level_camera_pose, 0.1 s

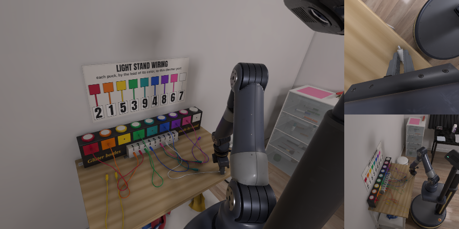R 301 696 665, 21 98 0, 1 0 -100, 11. Base. Camera 712, 3 49 87, 100 -5 0
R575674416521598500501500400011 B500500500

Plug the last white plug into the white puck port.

R575671416521598500501500400000
